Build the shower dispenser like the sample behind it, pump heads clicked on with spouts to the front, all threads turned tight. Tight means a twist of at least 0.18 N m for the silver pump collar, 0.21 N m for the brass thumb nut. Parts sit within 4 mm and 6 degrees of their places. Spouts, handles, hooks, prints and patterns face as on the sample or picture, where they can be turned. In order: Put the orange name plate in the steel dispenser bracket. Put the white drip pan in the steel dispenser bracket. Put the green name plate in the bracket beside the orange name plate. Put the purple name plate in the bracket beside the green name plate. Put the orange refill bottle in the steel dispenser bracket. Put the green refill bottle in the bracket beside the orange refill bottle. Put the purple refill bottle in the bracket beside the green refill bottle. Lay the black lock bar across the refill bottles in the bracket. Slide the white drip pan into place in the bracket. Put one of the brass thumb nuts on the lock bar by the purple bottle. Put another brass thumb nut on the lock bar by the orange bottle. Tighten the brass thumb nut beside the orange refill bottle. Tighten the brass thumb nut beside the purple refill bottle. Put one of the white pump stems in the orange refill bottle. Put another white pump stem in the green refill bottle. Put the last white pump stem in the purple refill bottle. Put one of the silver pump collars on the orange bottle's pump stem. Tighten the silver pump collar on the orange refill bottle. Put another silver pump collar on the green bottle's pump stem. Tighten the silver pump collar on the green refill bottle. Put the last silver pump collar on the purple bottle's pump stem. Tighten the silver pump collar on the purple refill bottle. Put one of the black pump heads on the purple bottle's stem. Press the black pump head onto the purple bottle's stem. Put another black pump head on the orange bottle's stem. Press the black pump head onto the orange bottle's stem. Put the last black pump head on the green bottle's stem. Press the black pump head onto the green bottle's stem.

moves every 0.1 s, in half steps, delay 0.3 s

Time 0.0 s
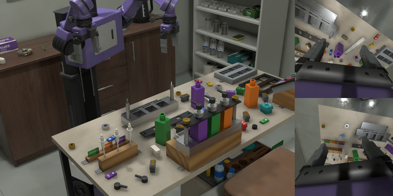C527 R430636615500600500555500583094e418584698 L519656679500600500556500583094e486602757

hold
R500494500 L500494500
R500480500e500482500 L500480500e500482500
R500462500e500464500 L500462500e500464500
R500448500e500448500 L500448500e500448500
R500446502e500446500 L500446502e500446500
R500456502e502452500 L500456502e500450500
R500474500e502470500 L500474500e500468500
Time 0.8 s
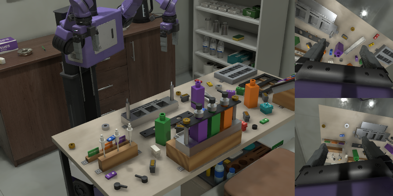C527 R430632615500600500556500583094e418581698 L519653679500600500556500583094e486599757

hold
hold
hold
hold
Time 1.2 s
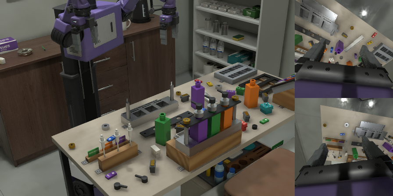C527 R430624616500600500555500583094e418573698 L519645679500600500556500583094e486591757

hold
Re492496501
Re478490498
Re464484496
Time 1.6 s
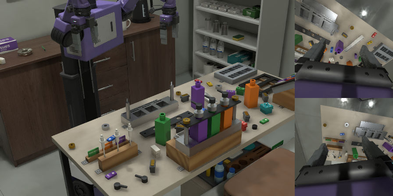C527 R430624615500600500555500583094e418573698 L519645679500600500556500583094e486591757

hold
hold
hold
hold
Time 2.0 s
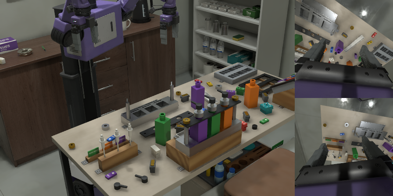C527 R430624615500600500556500583094e415571698 L519645679500600500556500583094e486590757

B501500499
B508500494
B520500485
B535499473
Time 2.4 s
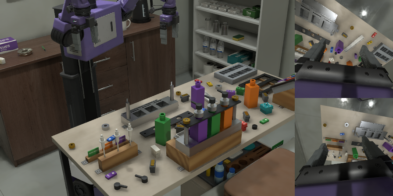C527 R430624615500600500556500583094e413571698 L519645679500600500556500583094e486590757

B547498463
R506506491 B557498456
L501504492 B562497454
B563497452
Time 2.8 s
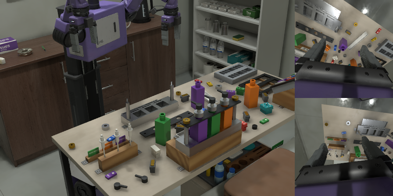C527 R430624610500600499560500580094e417570693 L522644669500600499560500580094e492590749

B560497454
B554498461
B543499468
L499498504 B530499477
